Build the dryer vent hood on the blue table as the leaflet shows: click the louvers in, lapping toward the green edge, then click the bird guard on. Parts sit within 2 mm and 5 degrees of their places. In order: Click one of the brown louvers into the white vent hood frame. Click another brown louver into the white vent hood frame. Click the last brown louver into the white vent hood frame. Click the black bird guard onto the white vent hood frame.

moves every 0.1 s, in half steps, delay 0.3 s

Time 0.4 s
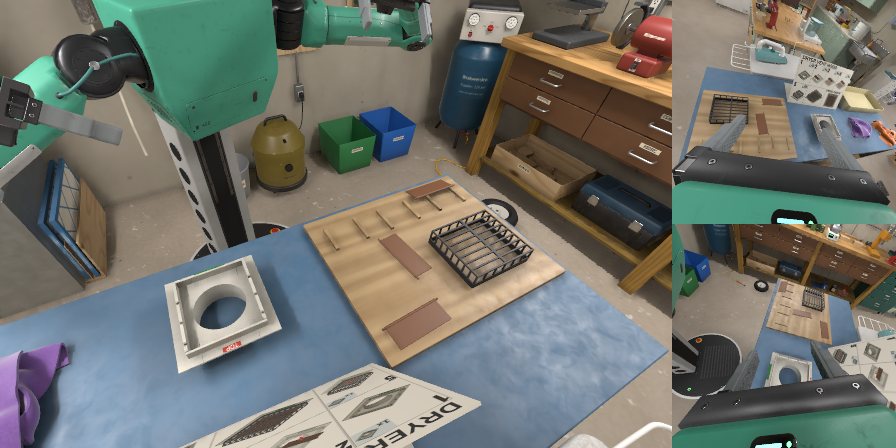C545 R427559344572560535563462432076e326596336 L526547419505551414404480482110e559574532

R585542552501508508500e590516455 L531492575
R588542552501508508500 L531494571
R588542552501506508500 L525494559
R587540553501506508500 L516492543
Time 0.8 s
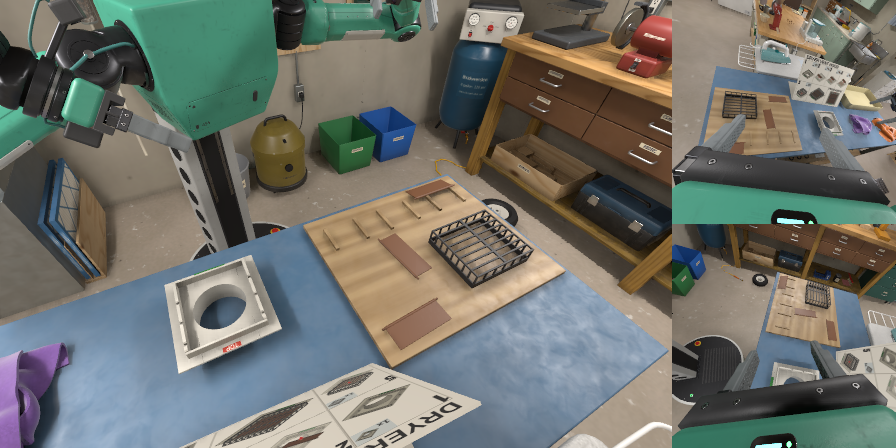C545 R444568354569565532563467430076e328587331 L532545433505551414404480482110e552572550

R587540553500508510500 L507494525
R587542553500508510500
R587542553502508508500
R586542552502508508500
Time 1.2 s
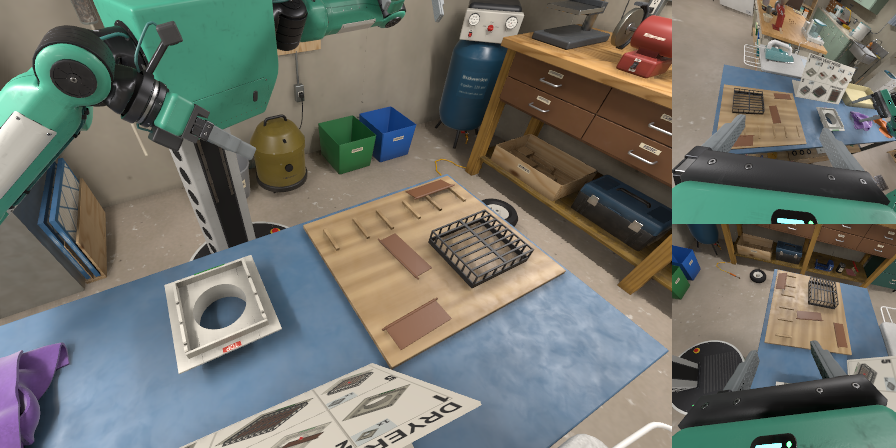C545 R460576363567568530562471427076e353594323 L537544443505551414404479482110e541567568

R586540552500508510500
R586540552500506510500
R586540552501506508500
R587542551501508508500
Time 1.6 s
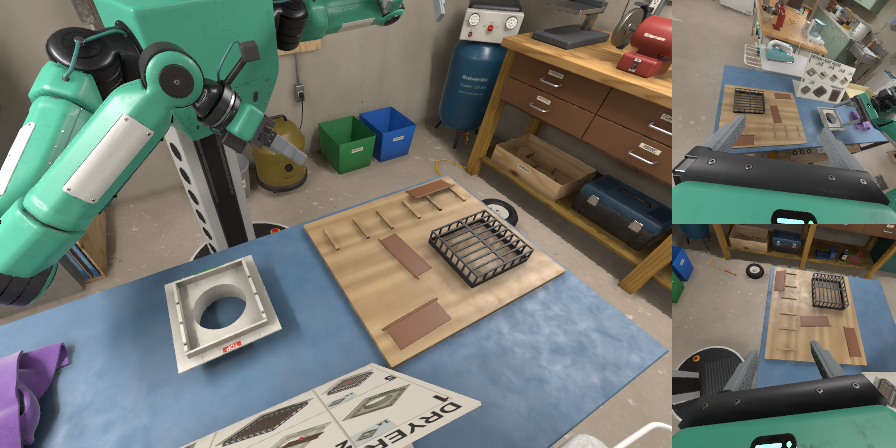C545 R478585374563573527559477423076e378599321 L538544444505551414404479482110e540566570

R587542551501508508500
R586540552500508510500
R586540552500508510500
R587540551501508508500
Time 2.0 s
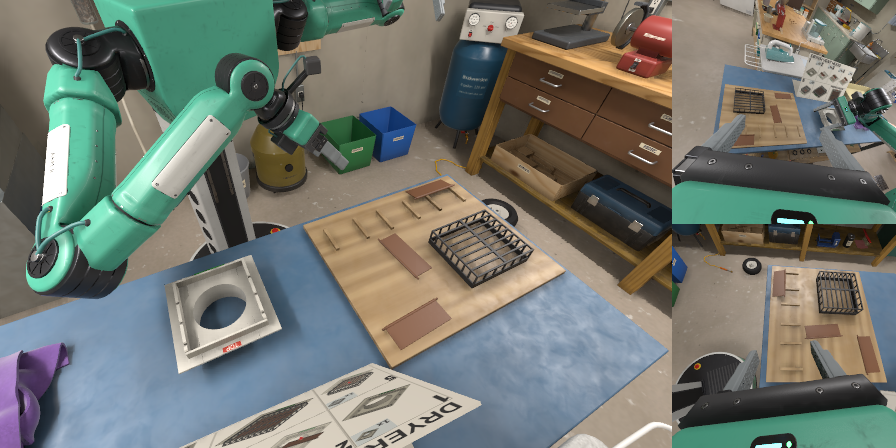C545 R497594384559577525557482420076e401602326 L538544444505551414404479482110e540566570

R587542551501508508500
R585542549501508508500
R585542549500506510500
R584542551500506510500
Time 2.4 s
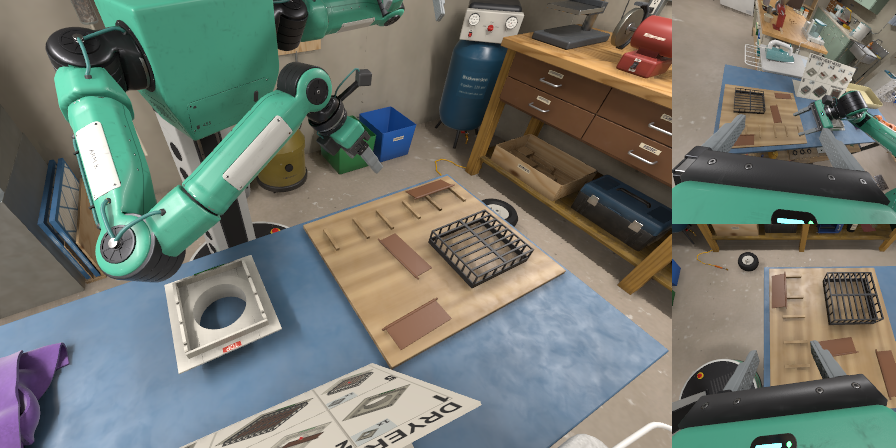C545 R517604396554582522554487417076e421604334 L538544444505551414404479482110e540566570

R586544552501508508500e574504569
R584546551501508508500e569506572
R582550547501508508500
R578550545501508508500
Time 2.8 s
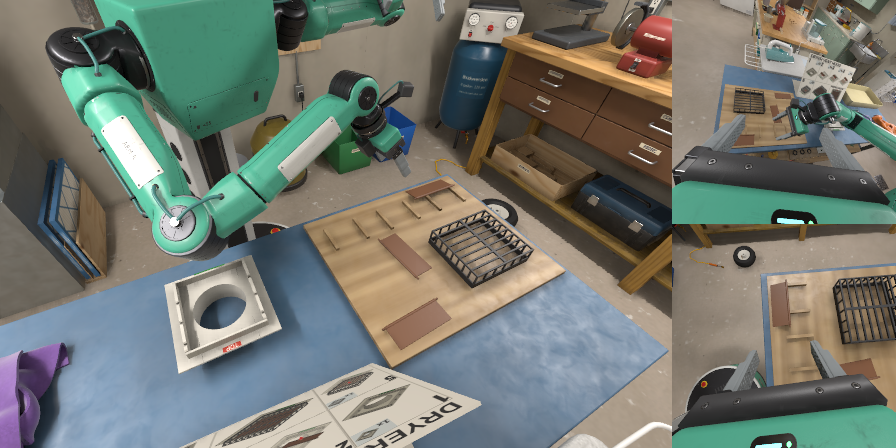C545 R536614407548585520551492414076e437604346 L538544444505551414404479482110e540566570

R564546537500506507500
R544536528501504506500
R523522516
hold
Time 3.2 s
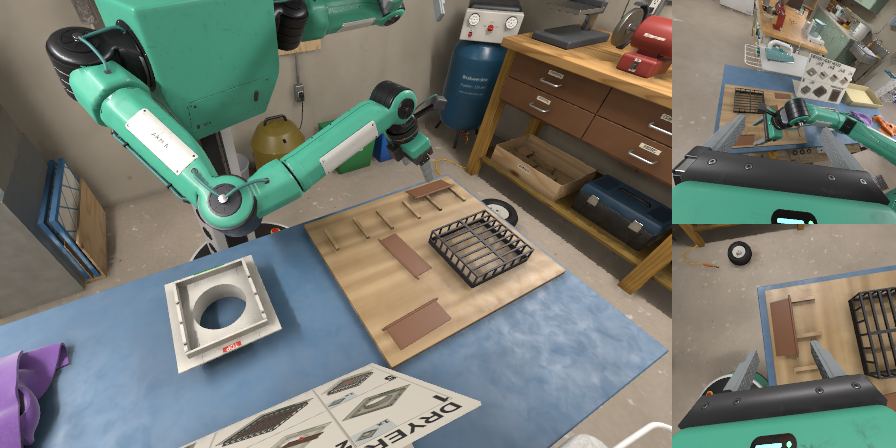C545 R553624416543588519546496411076e450604360 L538544444505551414404479482110e540566570

hold
hold
hold
hold
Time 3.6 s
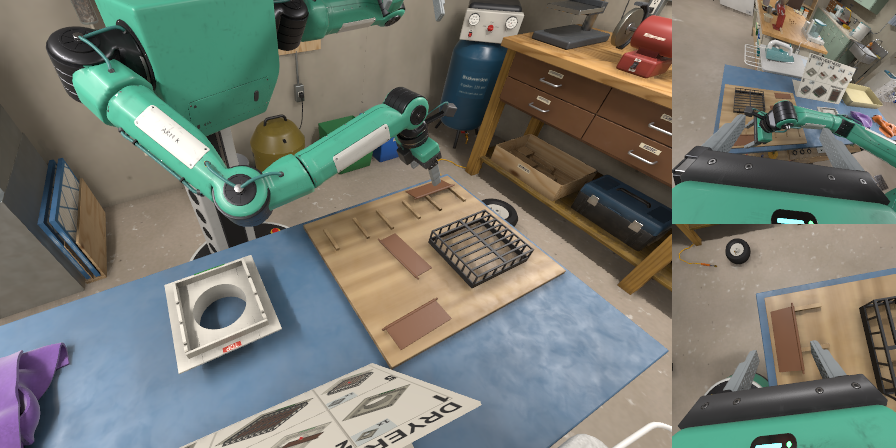C545 R557629419541589519545498411076e455603366 L538544444505551414404479482110e540566570

hold
R497496500 L494496501
R494496501 L493496500
hold
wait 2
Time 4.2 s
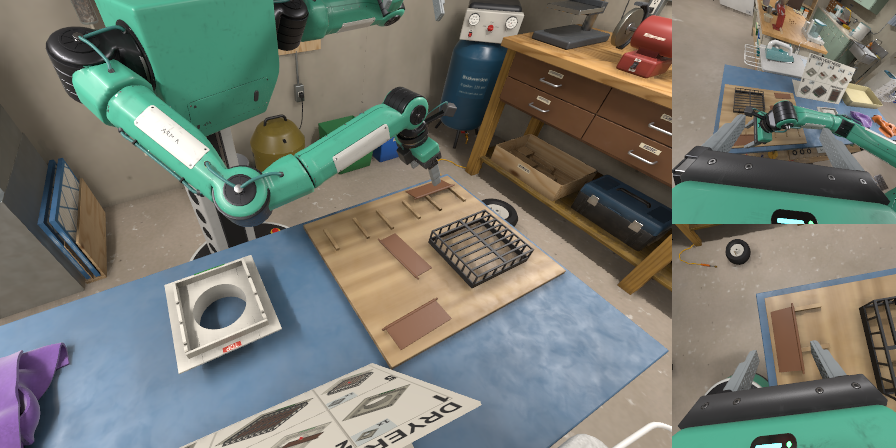C545 R557629419541589519545497411076e455603366 L537544444505551414404479482110e540566570

R510510502500502500479
R521524505
R529540508
R527550507
R518544505
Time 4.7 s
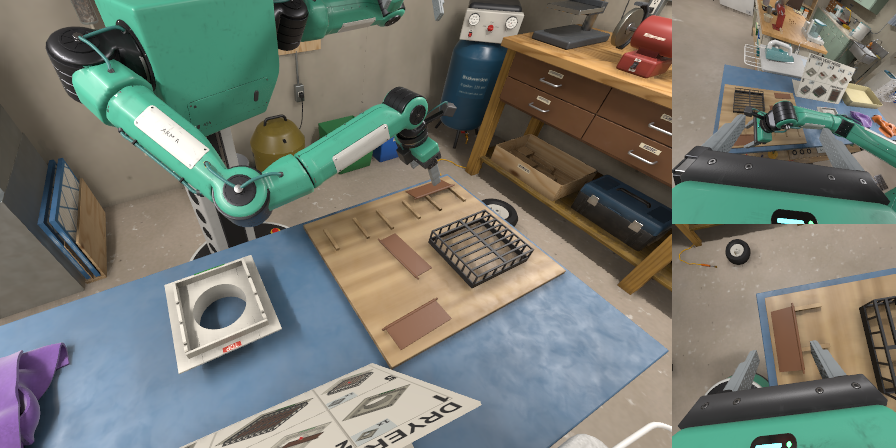C545 R558629419542589518545498411066e455604367 L537544444505551414404479482110e540566570

R509532501
R500518500
R497510500
R496504499
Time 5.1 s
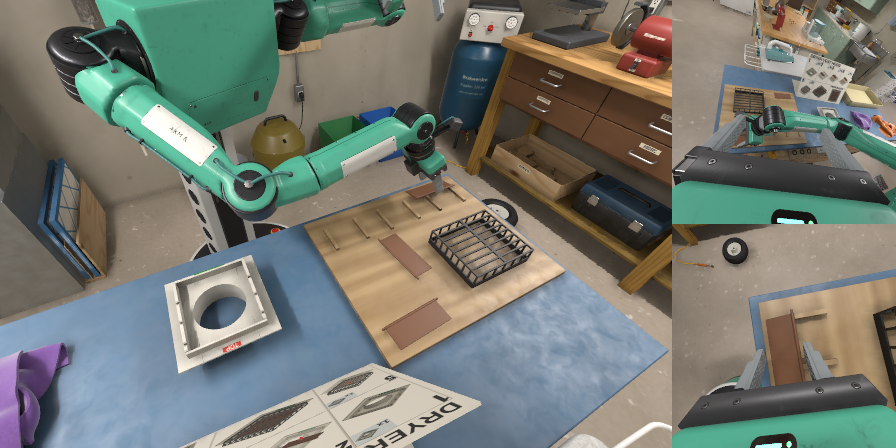C545 R564639421541589518545498411055e457605372 L537544445505551414404479482110e540566570

R497500500
R497500500498500499460
R497500500498500499460
R497500500500500500460
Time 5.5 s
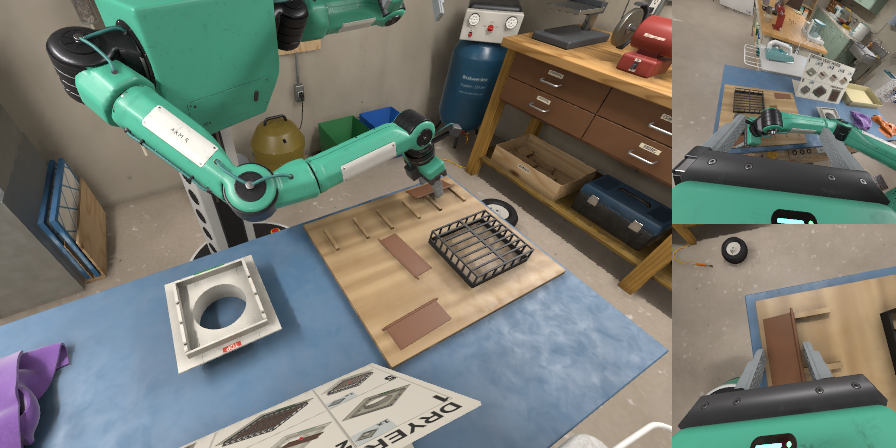C545 R564642421542589518545498411055e457606373 L537544444505551414404479482110e540566570

R498500499500502500490
R498498499500502500490
R497488498500500500490
R497476498
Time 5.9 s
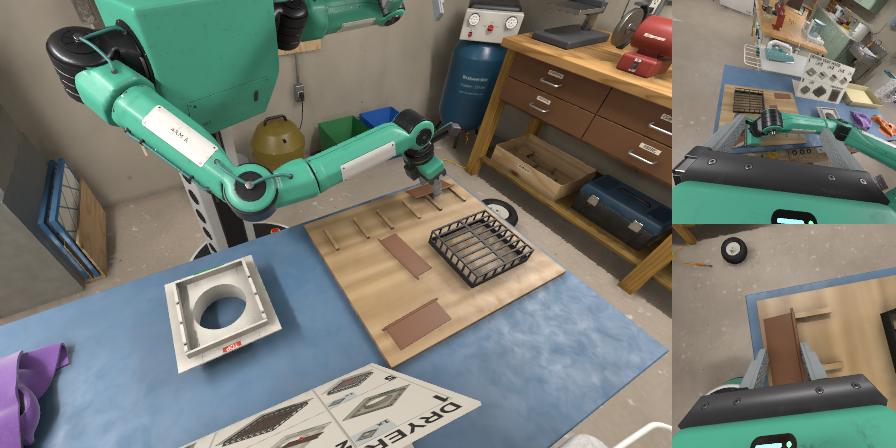C545 R564642421542589518545497411047e457606373 L537544444505551414404479482110e540566570

R494454498
R492442497e508482496
R492446497
R492464497
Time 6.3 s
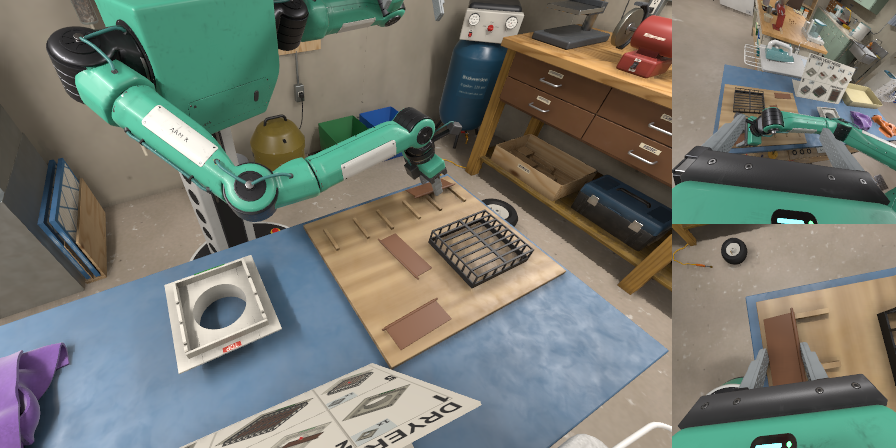C545 R564641421542589518544497410047e457606372 L537544444505551414404479482110e540566570

R494480498
hold
hold
hold
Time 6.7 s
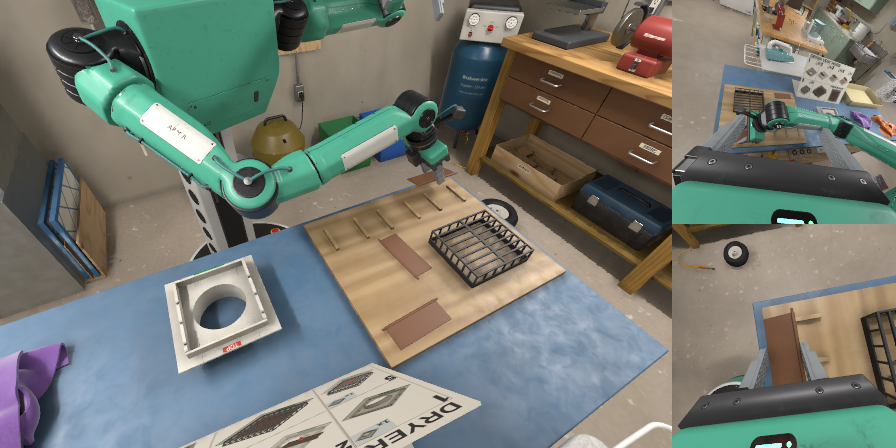C545 R563630420542589518544497410047e458602371 L537544444505551414404479482110e540566569

R487484491
R473470483502500501500
R448458466506500502500
R427458454508500503500
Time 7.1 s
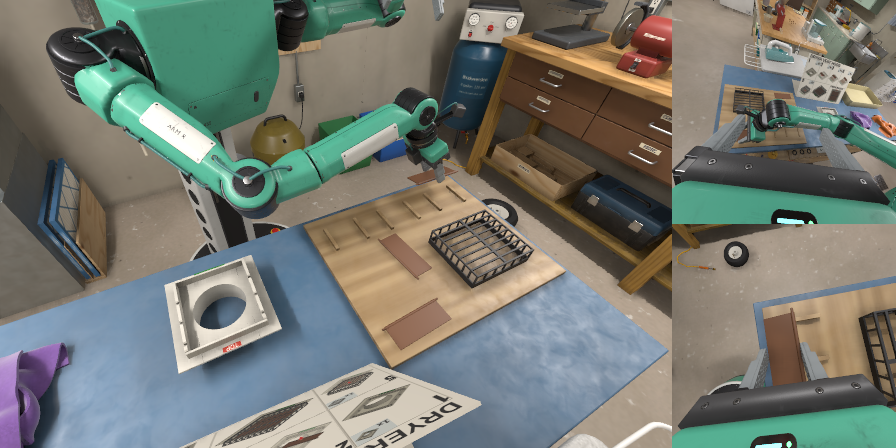C545 R563629420542589518544497410047e458602370 L537544444505551414404479482110e540566569

R413466442507500505500
R407474440508500506500e437520439
R406484439508500506500
R404492438508500506500
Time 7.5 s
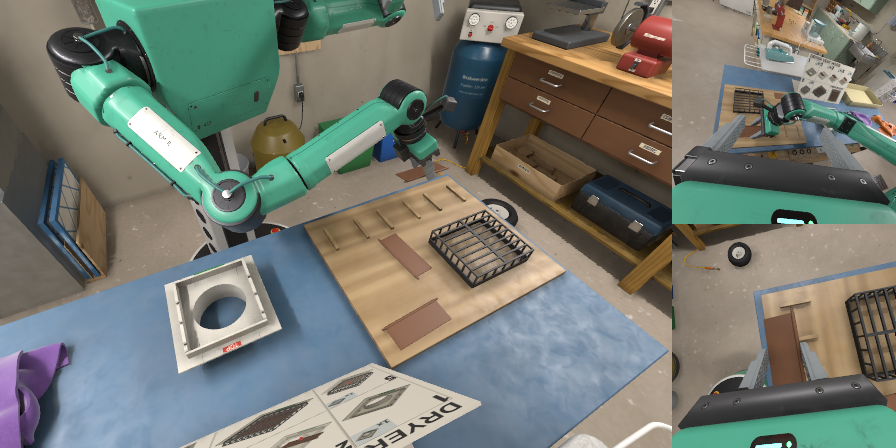C545 R551621412541589521544501410047e452602361 L537544444505551414404479482110e540566569

R404498438508498506500
R404500438508498506500
R404500438508500506500
R403500437509500504500e409520456
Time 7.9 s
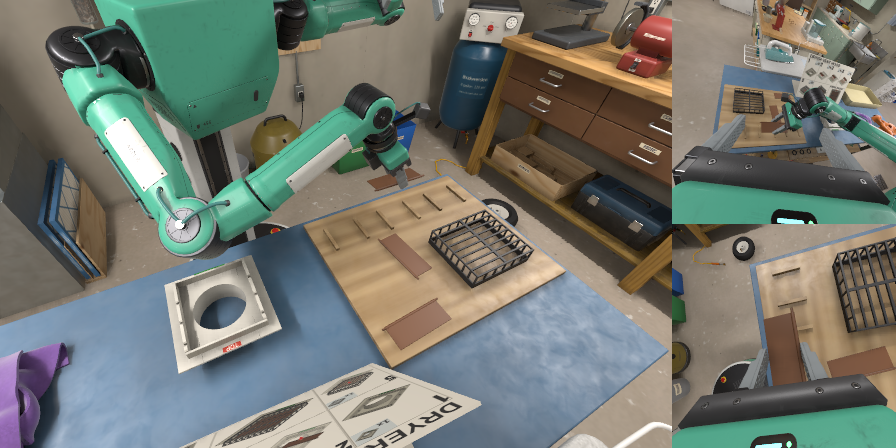C545 R532618399538589526544507410047e438606348 L537544444505551414404479482110e540565570

R403500437509500504500e407520462
R403500437508498506500
R404500438507498505500
R404500438507500505500
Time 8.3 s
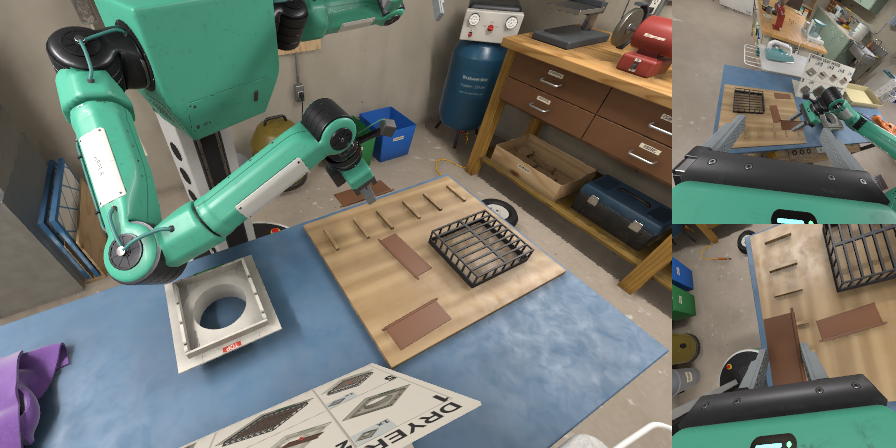C545 R513618386536588531544514411047e419610337 L537544444505551414404479482110e540565570

R404500438508500506500
R405500437508500506500
R405502437509500504500
R404500435509500504500
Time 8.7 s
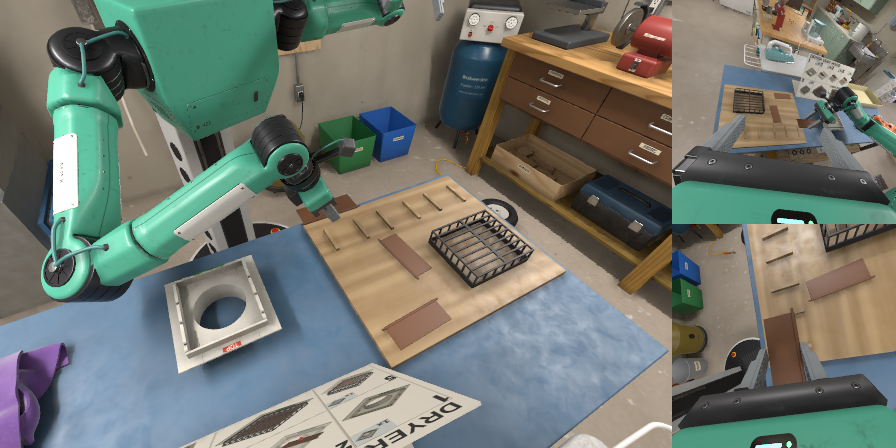C545 R493618373534587535543519412047e398612330 L537544444505551414404479482110e540566570

R404500438508498506500
R404502438507498505500e400482501
R406504439507500505500
R407506438508500506500
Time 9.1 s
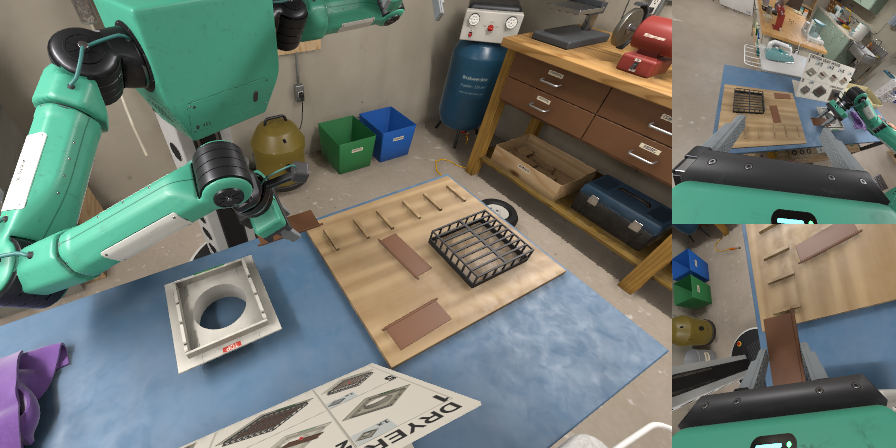C545 R474618360531586541543526413047e376610326 L537544444505551414404479482110e540566570

R409510439508500506500
R412512444508500503500
R432512458505500503500
R453512470503500502500
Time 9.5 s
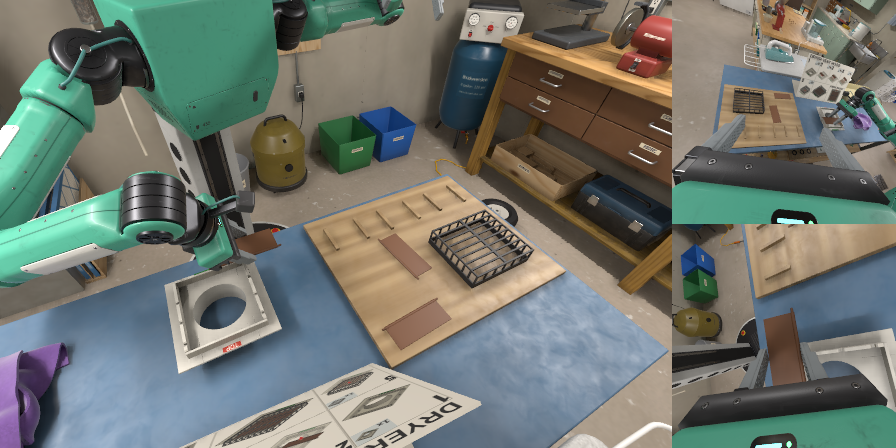C545 R455620347528584546542532415047e354604327 L537544444505551414404479482110e540565570

R478508487
R491502496
hold
hold
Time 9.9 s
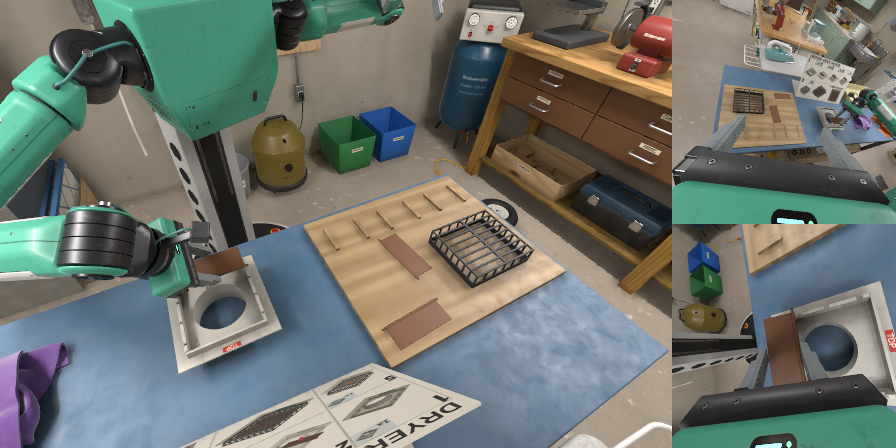C545 R442622338527583549542536416047e339598329 L537544444505551414404479482110e540566570

R502504501
R503512500
R503522500
R501526498
R500524500
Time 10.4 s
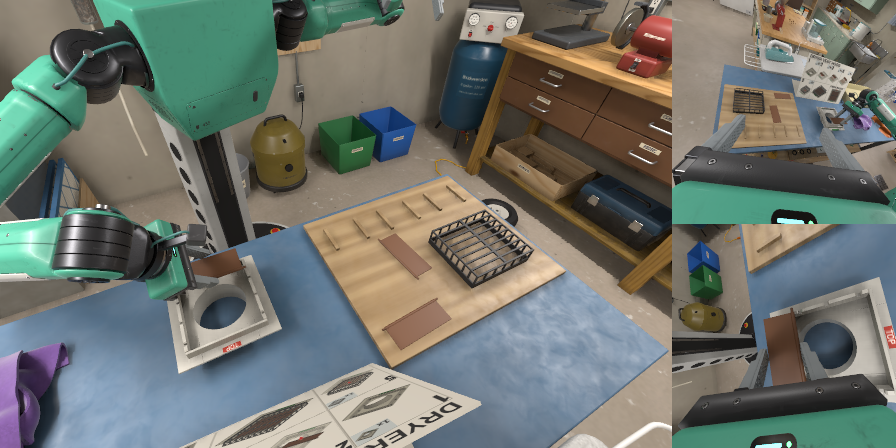C545 R442623338527583549542535416047e338598329 L537544444505551414404479482110e540566570

R498518499498500499500
R499512502
R499508502
R499508502
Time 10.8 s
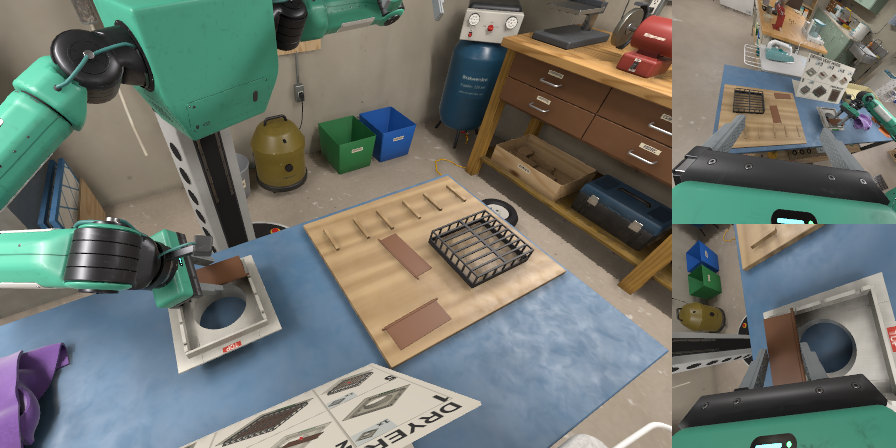C545 R443627338527583549542536416047e338600330 L537544444505551414404479482110e540566570

R497510500
R497508500
R497510500
hold
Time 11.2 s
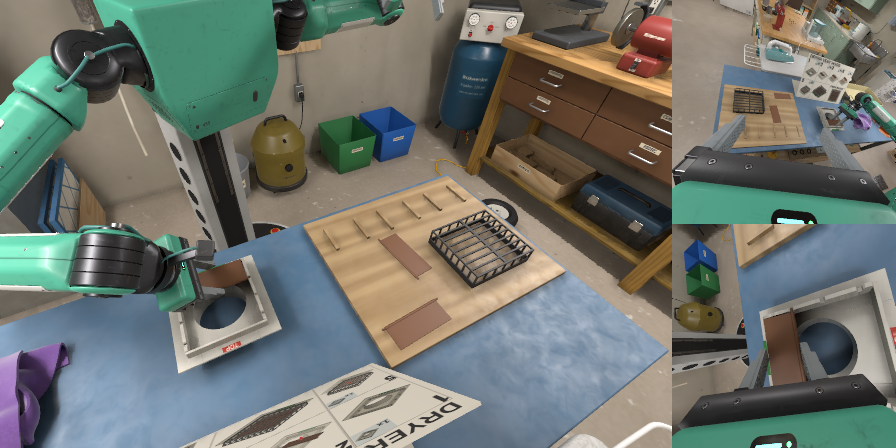C545 R443630338527583548542535416047e338600330 L537544444505551414404479482110e540566570

R497506500
R497500500
R497492500
R497490500
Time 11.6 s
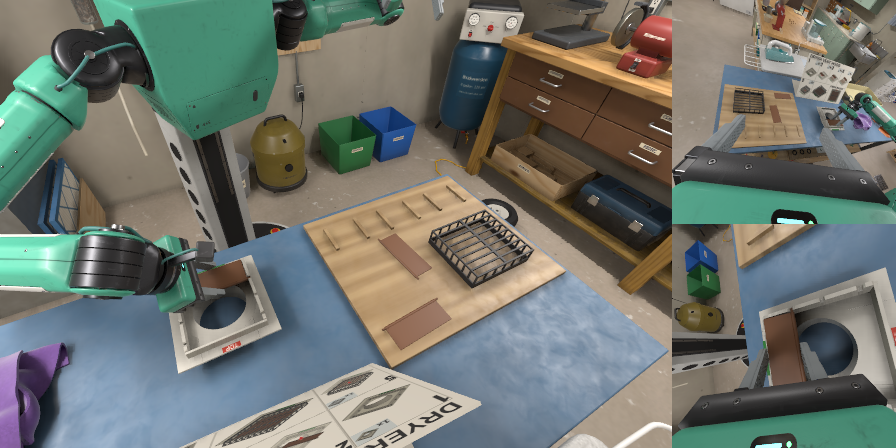C545 R443630338528583549542535416047e338600330 L537544444505551414404479482110e540565570

hold
hold
hold
R499502502
